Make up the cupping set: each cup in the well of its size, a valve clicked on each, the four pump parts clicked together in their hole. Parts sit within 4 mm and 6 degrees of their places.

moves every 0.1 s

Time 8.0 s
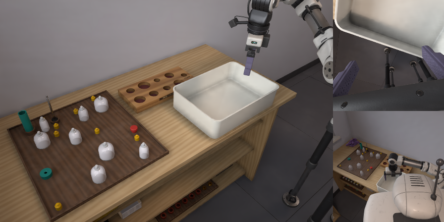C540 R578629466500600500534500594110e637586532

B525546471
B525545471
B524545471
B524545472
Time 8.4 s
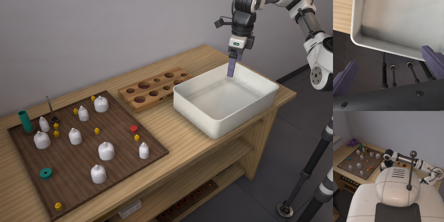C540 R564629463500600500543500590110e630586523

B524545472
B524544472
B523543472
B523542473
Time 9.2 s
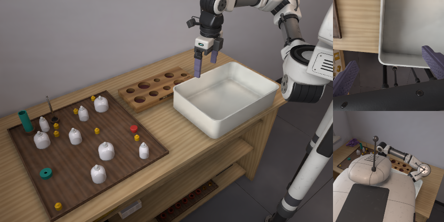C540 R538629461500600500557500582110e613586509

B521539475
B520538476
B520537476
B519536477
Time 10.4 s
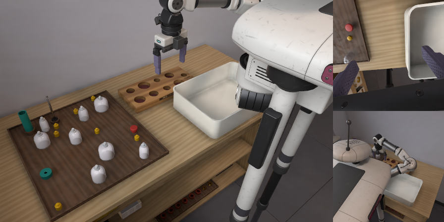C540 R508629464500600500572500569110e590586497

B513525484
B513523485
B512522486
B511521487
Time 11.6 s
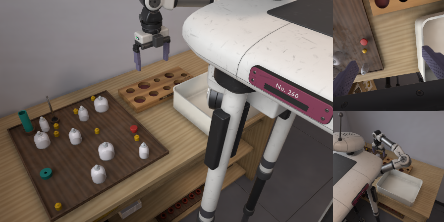C540 R492629468500600500579500562110e578586492

B503506497
B502505497
hold
hold
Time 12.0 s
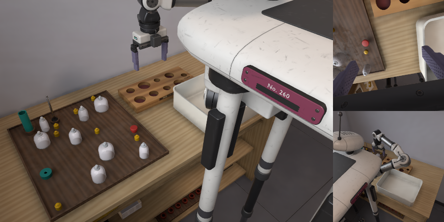C540 R491629468500600500579500561110e577586492

hold
hold
hold
R498493497500500500460
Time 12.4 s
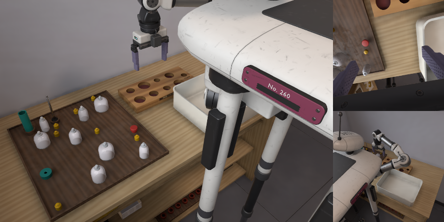C540 R491628468500600500579500561110e577586492

R494487491500500500460
R484493479500500500460
R476503469e462499510
R472513463500500500460e453505513
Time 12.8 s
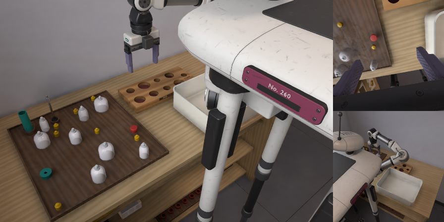C540 R483627458500600501579500561086e567583493

R472519461500500500469e448511513
R473522460e448506507
R474522460e447509504
R475522459e444512501
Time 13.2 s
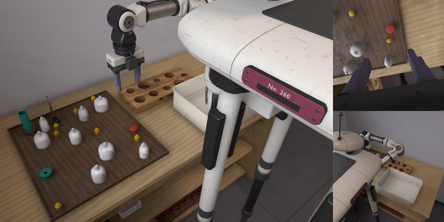C540 R472636440500600501579499561062e544586496

R476522458
R478522458e447509492
R479522458e446515490
R480522457e448511485
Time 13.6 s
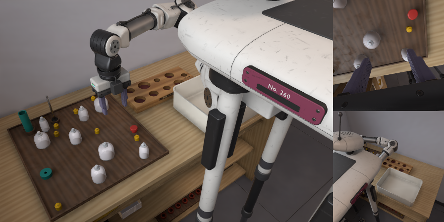C540 R462646422500600501579499561062e519591493

R481522456e452503480
R483521455e454501476
R484522456e456502473
R484524457e459505473
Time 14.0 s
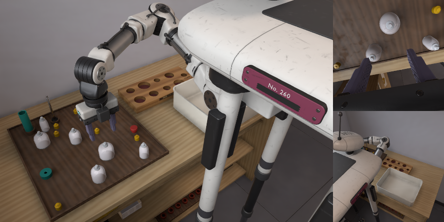C540 R454656402500600501579499561062e498592483

R486526459e462508472
R489527467e470510477
R493527478e479511483
R496521489
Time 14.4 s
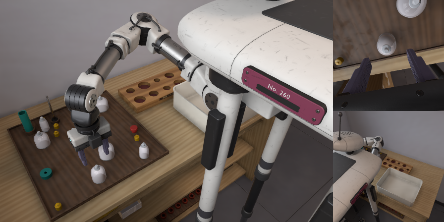C540 R450668389500600501579499561062e485596472

R498515496
R499508499
hold
hold
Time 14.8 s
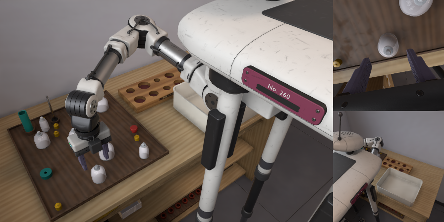C540 R450671389500600501579500561062e483598471

R499509501
R498520502
R499529502
R500531500e495513499
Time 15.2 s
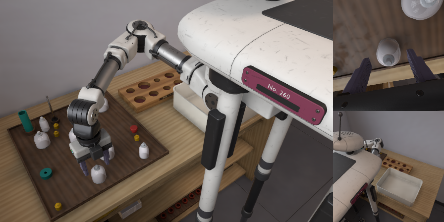C540 R450680389500600501579500561062e482603472

R500524500
R500515500
R500508500
R500505500
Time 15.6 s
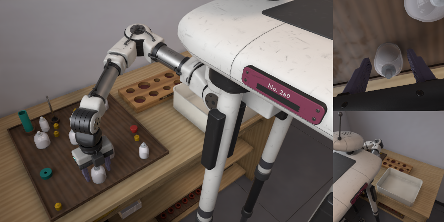C540 R450686389500600501579500561062e481606471

hold
hold
R500500500500500500472
hold
hold
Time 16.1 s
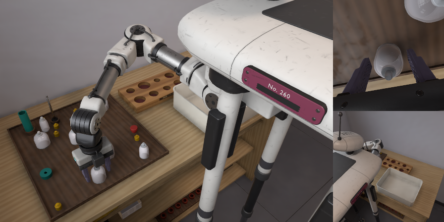C540 R450687389500600501579500561056e480606471

hold
hold
hold
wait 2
R501490501
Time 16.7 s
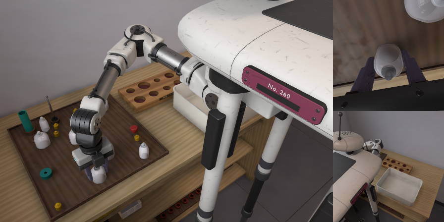C540 R450687389500600501579500561045e480606471

R501479503
R504467510e513480508
R508460518e522477516
R512462529e532479524
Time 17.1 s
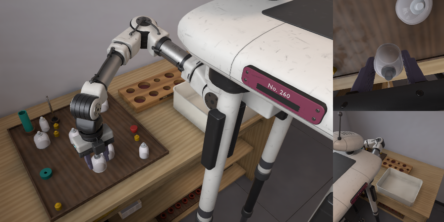C540 R451673394499600501579500561045e486599475

R515469538
R517476543
R519482546
R520487549
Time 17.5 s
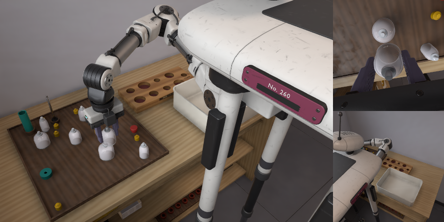C540 R459662412499600501579500561045e505595488

R520491549500500499500e554501525
R520495549e555502521
R519496550e556505518
R520498550e556508514
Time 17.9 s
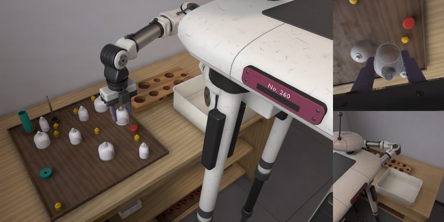C540 R467659433500600500579500561045e530597498

R520500550e556510511
R520502550e553511506
R520502550e550510502
R520503550e547511499
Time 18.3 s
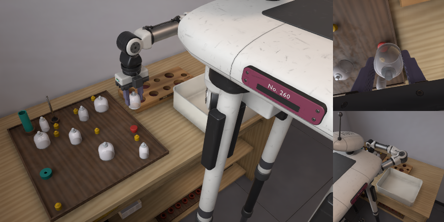C540 R476660455500600500579500561045e554601501

R520504550e545512497
R520504550e542511495
R519504549e537508493
R519504549e533507492
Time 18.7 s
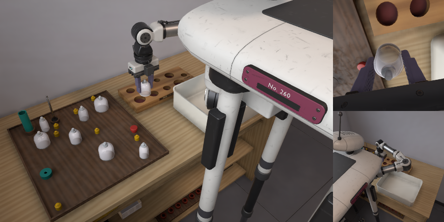C540 R485661477500600500579500561045e572606499

R520504550e529509492
R520504550e526507492
R520505550e520507493
R520505549e516507494
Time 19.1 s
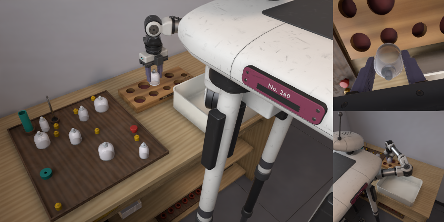C540 R494663498501600500579500561045e584610496

R520504549e515505494
R520504550e511503495
R519504550
R519507549
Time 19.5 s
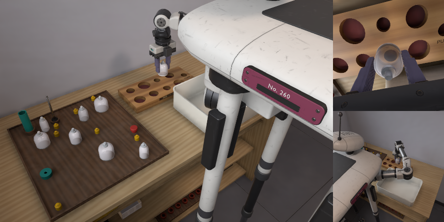C540 R503665520501600500579500561045e588612494

R518511546
R515517537e499506501
R510521527
R505519514
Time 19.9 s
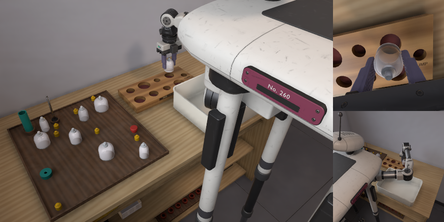C540 R510672536501600499579499561045e588616494

R501515504
R500508500
hold
hold
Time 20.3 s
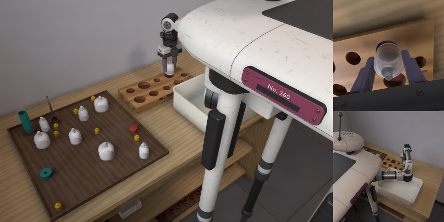C540 R510676538501600500579499561045e589618494

R499504499
R498507498501500501500
R499509498
R500509500
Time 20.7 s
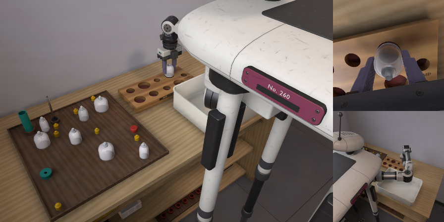C540 R510680537500600501579499561045e589620494

R500510501
R500511500
R500510499
R500507500
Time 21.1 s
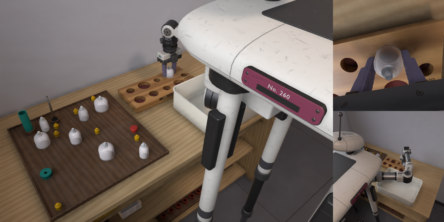C540 R510684537500600501579499561045e589623494

R500504501
R500501500
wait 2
R500500500500500500510
hold
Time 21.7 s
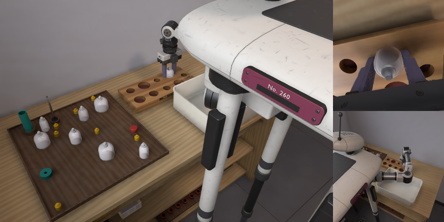C540 R510684537500600501579499561045e589623494

hold
hold
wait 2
R500499500
R500491500
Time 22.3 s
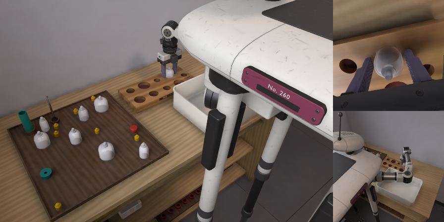C540 R510684537500600501579499561055e589623494

R500480500
R499467500e499479500
R496459497
R486461489
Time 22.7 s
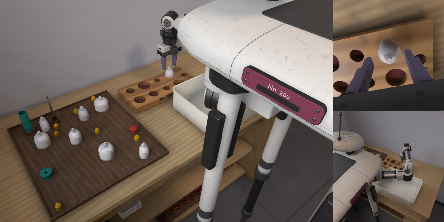C540 R509671537500600501579499561055e589616494

R475469481
R466479474e479486508
R461489470499500500515e475489509
R459496469
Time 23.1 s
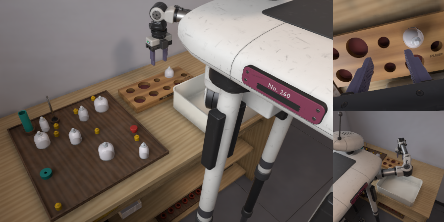C540 R495661526500600501579499561055e580610497

R459500469500500500500
R459501469e468498509
R459502468e466497508
R459503468e464498507
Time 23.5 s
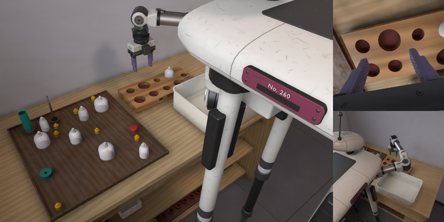C540 R477662513501600501579499561070e566609501

R459503469e461500506
R459503469e460500504
R459503469e460500502
R460503469e459500500
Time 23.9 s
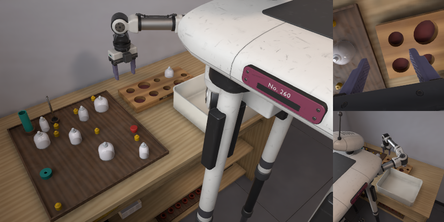C540 R459663499501600501579499561070e549609503

R460503469e458500498
R460505469499500500500e456500495
R461508470
R468514476
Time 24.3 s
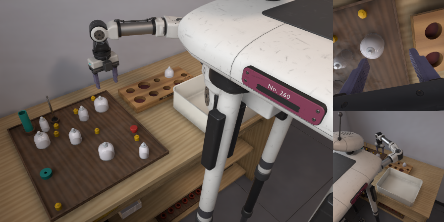C540 R442665486501600501579499561070e530609501

R477518483
R488517491
R496513497
R499507500
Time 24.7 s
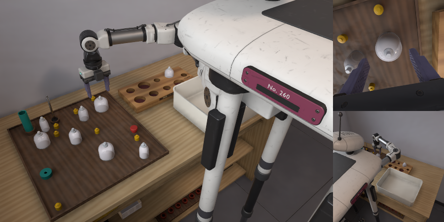C540 R435672481501600501579499561070e523613500

hold
hold
R501500500
R501502500
R501509500
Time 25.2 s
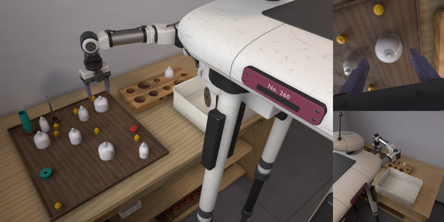C540 R436673481501600501579499561070e523614500

R501516500e499503500
R501523500
R500525500
R500521500
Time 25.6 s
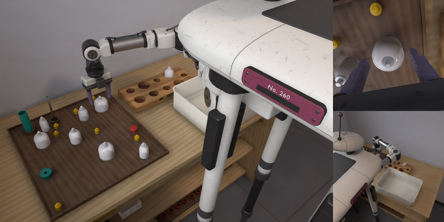C540 R436682481501600501579499561070e523618500

R500515500
R500509500
R500505500
R500502500
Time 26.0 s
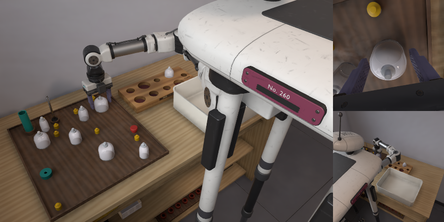C540 R436687481501600501579499561070e523620500

hold
R500500500501500500476
hold
hold
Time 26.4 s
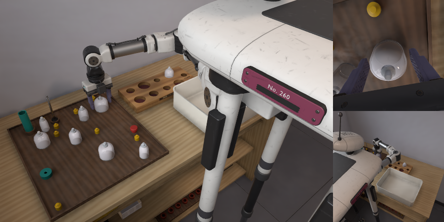C540 R436687481501600501579499561070e523620500

hold
hold
hold
hold
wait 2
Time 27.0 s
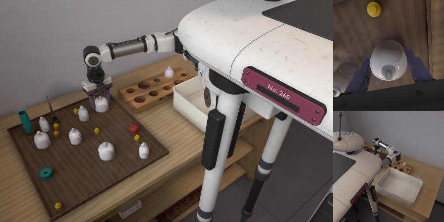C540 R436687481501600501579499561057e523620500

hold
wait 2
R501491501
R504482503
R513474510e514484503
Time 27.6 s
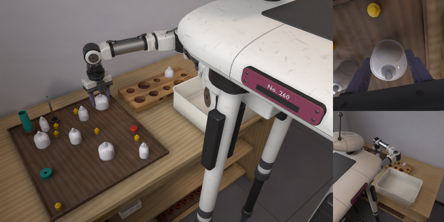C540 R437683481501600502579499561057e524619500

R522471517e525483505
R531475524e534487506
R536482528e538490505
R539488530e542495504
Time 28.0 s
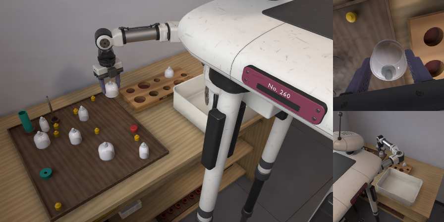C540 R449673491500600501579499561057e538612503

R540491530e542497502
R539493531e540497500
R539495531e539498498
R539498531e539498496
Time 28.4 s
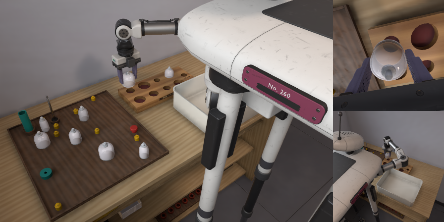C540 R466669504500600501579499561057e556611503

R537502530
R529510524
R520516516
R511517508
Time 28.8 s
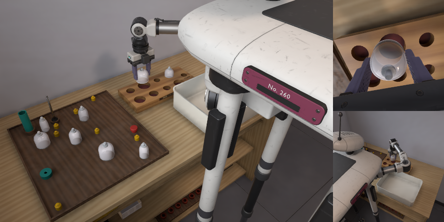C540 R479673514501600501579499561057e568614501

R504513503
R500507500
hold
hold
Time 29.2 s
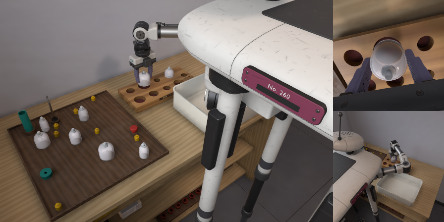C540 R480677515501600501579499561057e569616501

hold
R499504500
R499508500
R499509500
R500508500e500500500
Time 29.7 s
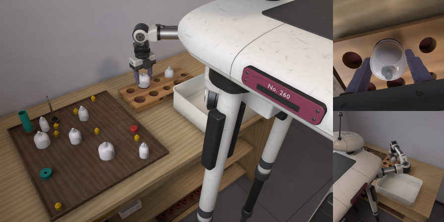C540 R480679515501600501579499561057e569618501

R500509500
R500511500
R500510500
R500507500
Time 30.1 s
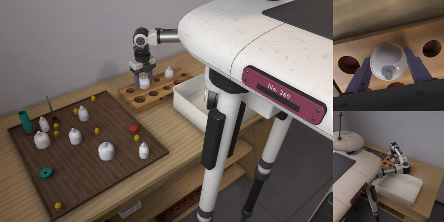C540 R480684515501600501579499561057e569619502

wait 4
R500501500500500500510
R500501500500500500509
hold
hold
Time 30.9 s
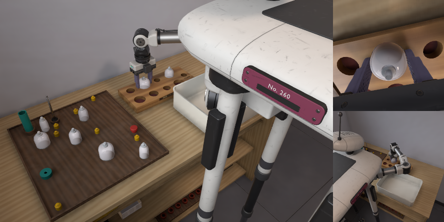C540 R480684515501600501579499561062e569619502

hold
hold
R500495500
R500487500
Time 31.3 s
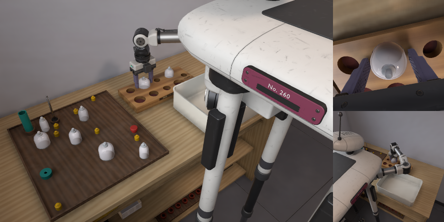C540 R480683515501600501579499561066e569619502

R500474500
R499462499e499480499
R493458493e492477500
R482462484e484478501
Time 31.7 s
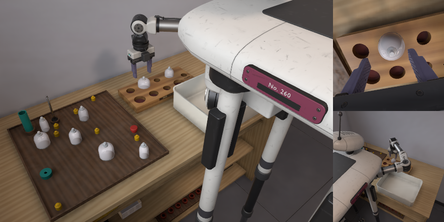C540 R478667513501600501579499561066e568612501

R472472476e475483502
R466482471e468489503
R463489468500500500484e463493503
R462495466e462496502
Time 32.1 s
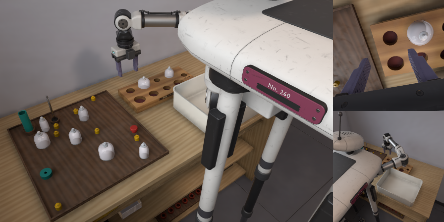C540 R463660500501600501579498561065e554606502

R461498466e460497500
R461499467499500500500e459498498
R461500467e459499496
R462501466e457497493
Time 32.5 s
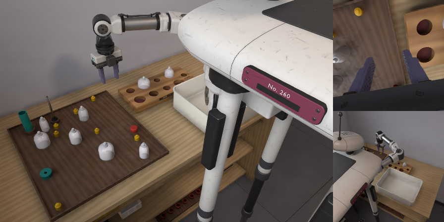C540 R446660486501600501579499561050e536605501

R461502466
R461503466
R462507467
R464512469e461504486
